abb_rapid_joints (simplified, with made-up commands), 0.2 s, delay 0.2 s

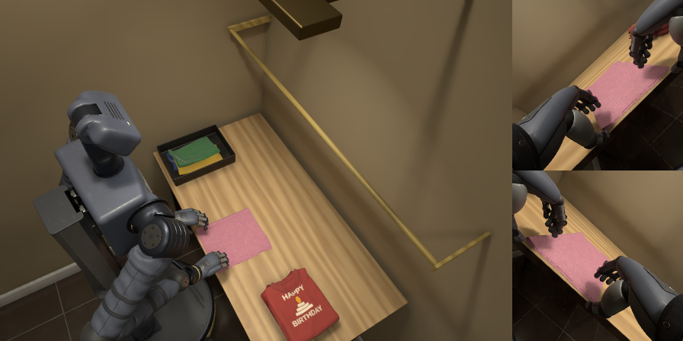R joints -57 9 -8 121 -39 -11 41, 231 -183 837, 32 3 -95, 94 7 32, 50, tips 14 15 125, 21 79 126, 4 80 126, -13 80 122, -28 82 109. L joints -25 19 -52 113 -49 -39 51, 261 -18 838, 29 -14 -95, -86 40 -32, 49, tips 15 -15 124, 21 -79 125, 4 -79 125, -13 -79 121, -27 -81 110. Torso joints 837. Base. Camera -48 -697 2248, 39 44 -81, 78 -62 4
T_ROB_R: MoveAbsJ [-56.5,8.7,-8.1,121.1,-38.8,-10.9,40.9], v10, fine, tool0;
T_ROB_R: g_MoveTo 49.8;
T_ROB_R: Set_thumb [14.5,14.7,124.8];
T_ROB_R: Set_index [21.1,79.1,125.6];
T_ROB_R: Set_middle [4.1,79.9,125.9];
T_ROB_R: Set_ring [-12.8,79.7,121.6];
T_ROB_R: Set_little [-27.7,81.9,109.1];
T_ROB_L: MoveAbsJ [-24.9,18.8,-51.7,113.1,-48.8,-38.7,51.4], v10, fine, tool0;
T_ROB_L: g_MoveTo 49.0;
T_ROB_L: Set_thumb [14.6,-14.9,124.0];
T_ROB_L: Set_index [21.2,-78.7,125.1];
T_ROB_L: Set_middle [3.9,-79.1,125.0];
T_ROB_L: Set_ring [-13.0,-79.3,121.3];
T_ROB_L: Set_little [-27.5,-81.4,109.5];
Set_torso [837.1];
Set_base [0.0,0.0,0.0];

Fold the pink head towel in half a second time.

T_ROB_R: MoveAbsJ [-54.7,4.3,-5.9,115.1,-40.8,-5.4,40.4], v150, fine, tool0;
T_ROB_R: g_MoveTo 50.3;
T_ROB_R: Set_thumb [14.6,14.5,124.8];
T_ROB_R: Set_index [21.1,78.6,125.7];
T_ROB_R: Set_middle [4.1,79.5,125.8];
T_ROB_R: Set_ring [-12.7,79.2,121.7];
T_ROB_R: Set_little [-27.4,81.6,109.1];
T_ROB_L: MoveAbsJ [-26.4,16.3,-49.3,107.1,-55.8,-33.9,57.7], v150, fine, tool0;
T_ROB_L: g_MoveTo 49.5;
T_ROB_L: Set_thumb [14.7,-14.9,124.0];
T_ROB_L: Set_middle [3.9,-78.7,124.9];
T_ROB_L: Set_ring [-13.0,-79.5,121.3];
T_ROB_L: Set_little [-27.4,-81.1,109.5];
